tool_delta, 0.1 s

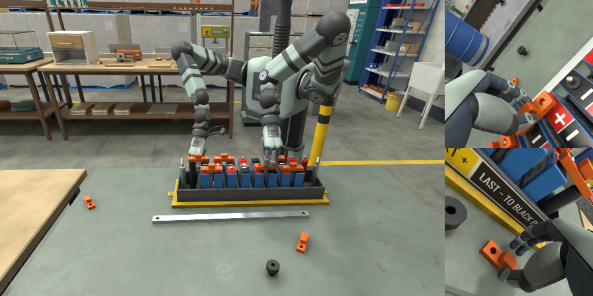R -81 543 851, -1 100 0, -22 0 -97, 28, tips 12 19 104, 20 59 105, 5 60 105, -8 34 55. L 150 423 699, -1 100 1, -8 -1 100, 9, tips 13 -28 105, 20 -50 106, 6 -50 105, -9 -36 47. Base. Camera 572, 1 47 88, 100 -2 0

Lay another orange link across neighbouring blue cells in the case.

R500500504500500500500t500500500i500500500m500500500r500500500 L500500507500500500491t503482494i498510497m499507497r500500500 B500500500
